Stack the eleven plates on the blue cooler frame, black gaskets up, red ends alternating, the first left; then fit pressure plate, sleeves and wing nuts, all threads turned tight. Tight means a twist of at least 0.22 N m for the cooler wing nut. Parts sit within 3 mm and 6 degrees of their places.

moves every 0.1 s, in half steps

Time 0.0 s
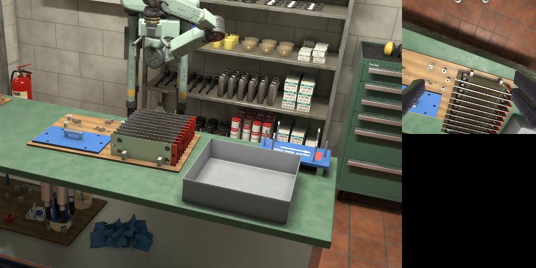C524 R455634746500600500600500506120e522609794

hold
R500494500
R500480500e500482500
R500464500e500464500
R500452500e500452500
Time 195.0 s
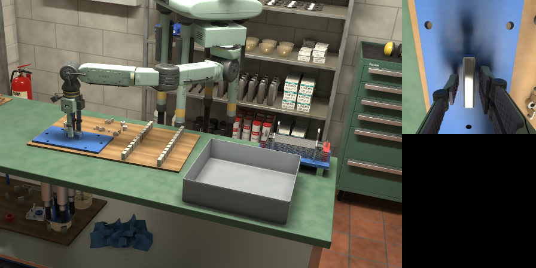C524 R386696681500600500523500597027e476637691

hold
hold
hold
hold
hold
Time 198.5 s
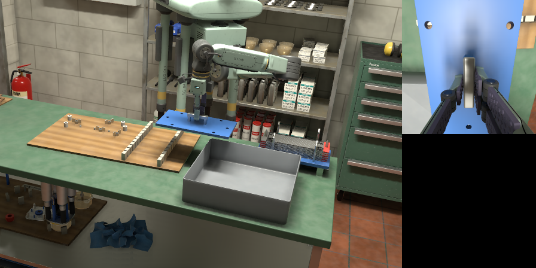C524 R511662663499600500527500596015e594620695

R650482478e585492600
R650482491500500500500e574488607
R650482503e567488613
R649480513e560496613
R648480524e548490618
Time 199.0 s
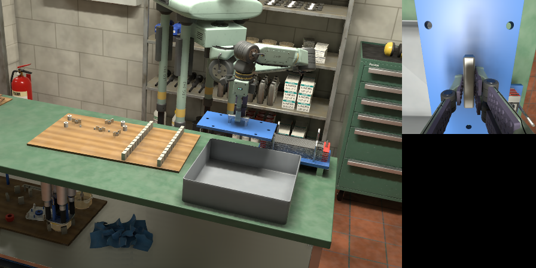C524 R550659661499600500527500596015e614618723

R646482532501500498500e541494619
R645482534e530494613
R639482528e516484601
R636482518e510490580
R634484508499500497500e508504554
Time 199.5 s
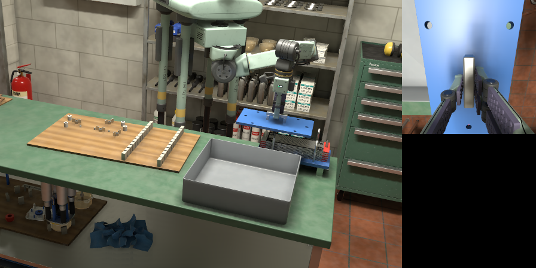C524 R587657669499600500528500596015e620617750

R610496502e505506534
R584506499e497486528
R546510499e495482518
R523510499e498492508
R503506499e502504501
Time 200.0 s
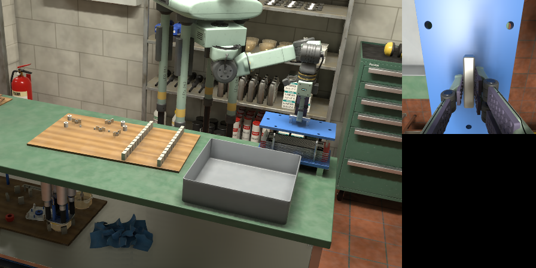C524 R606660669500600500528500596015e621616756

hold
hold
hold
hold
hold
R500496500499500502500
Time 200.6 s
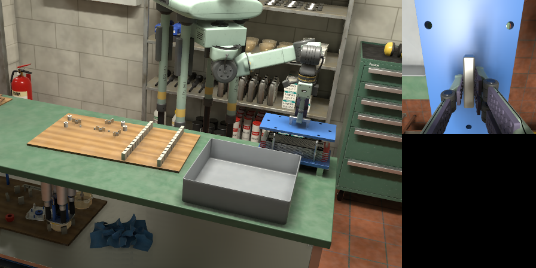C524 R606660669500600500528500596015e621617756

R500500500501500503500
R500506500
R497512501
R497522501
R499530502e503512506
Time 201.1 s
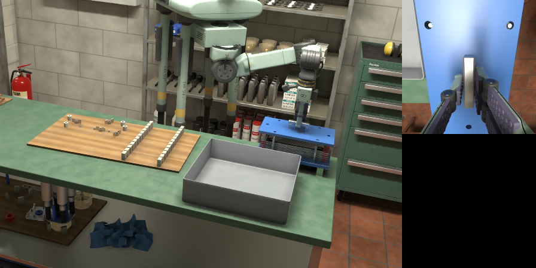C524 R605666669499600500528500596015e622619756

R499536502e504514505
R499536502e504516505
R499526502e504514502
R500514500e502508501
R500502500e501500503
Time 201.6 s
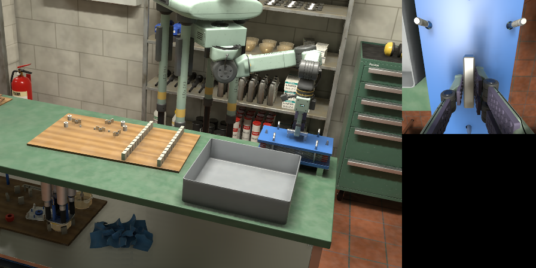C524 R606675669499600500528500596015e623624757

R499502502500500500524e500498500
hold
hold
hold
hold
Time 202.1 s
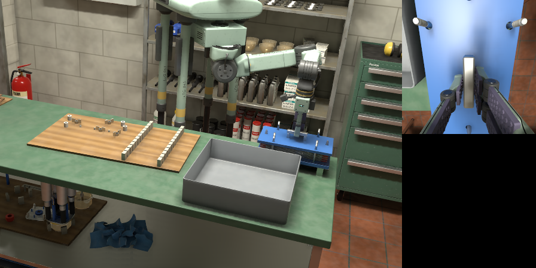C524 R605675669499600500528500596019e623623757

R500500500
hold
hold
hold
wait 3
R500496500
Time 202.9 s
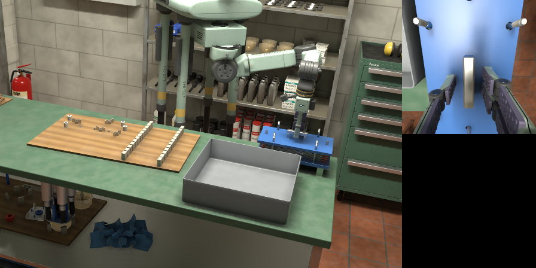C524 R605675669499600500528500596040e623623757

R500482500
R500464500
R500454500
R500456500
R500472500
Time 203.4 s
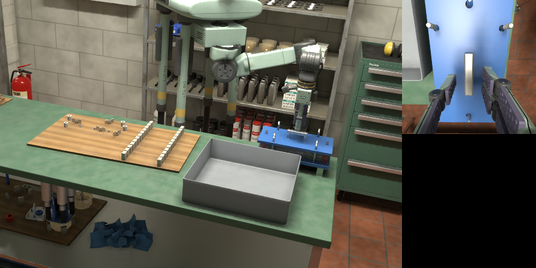C524 R605666669499600500528500596040e622620757

R500490500
hold
hold
R479500505500504500491
R455500508500510500500
R418500509498518499500
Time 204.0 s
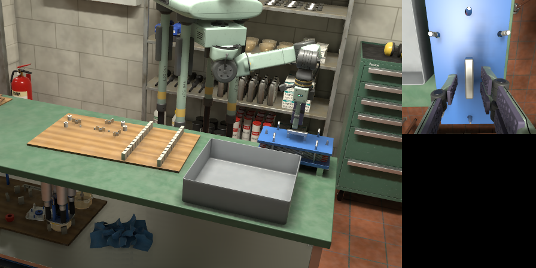C524 R601665670499600500531500595032e621619757

R388500506498526499500
R370500492501532498500
R365502476500532500500
R363502464500532500500
R359502459499530502500
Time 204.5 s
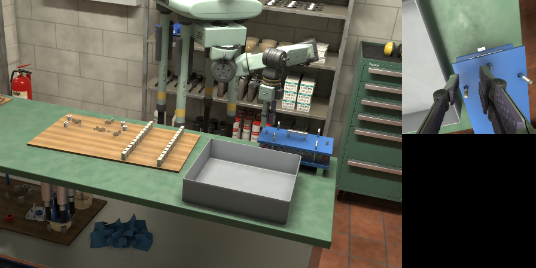C524 R573666667500600500552500585031e619616741

R356500464502528501500
R356502473502526501500e451476395
R358504486499522502500
R356506498499522502500e441490403
R355508509499520502500e438520395
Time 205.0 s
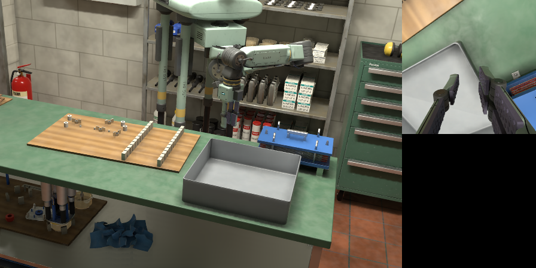C524 R533666660501600500572500570031e605611713

R356510516499520502500e428520396
R357512526499520502500
R360510537499520502500
R366510549499520502500e408500426
R366510560501520503500e398520423
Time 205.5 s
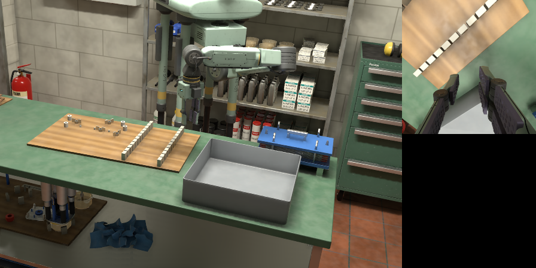C524 R496669668501600500583500556031e584612690

R373510569501520503500e395518433
R376510577499520502500e389502445
R383512585499522502500
R389514595500522500500
R398514602502524501500e382504471
